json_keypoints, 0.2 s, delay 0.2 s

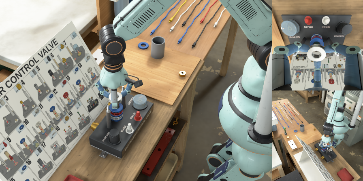R 406 289 142, 0 0 -100, 51 86 0, 40, tips 0 -31 133, 23 13 132, -23 13 132. Base. Camera -49 1047 1067, 31 -63 -71, -89 -45 1
{"arm": {"points": [405.9, 288.6, 262.2, 390.7, 263.4, 142.1, 421.1, 314.8, 142.3], "thumb": [0.0, -30.9, 133.4], "index": [23.0, 12.7, 132.1], "middle": [-22.9, 13.0, 132.3]}, "base": [0.0, 0.0, 0.000]}

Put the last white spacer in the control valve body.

{"arm": {"points": [406.5, 287.2, 254.4, 394.1, 268.1, 134.5, 416.9, 306.7, 134.4], "thumb": [0.0, -25.4, 130.8], "index": [15.2, 8.7, 128.4], "middle": [-15.1, 8.5, 128.4]}}
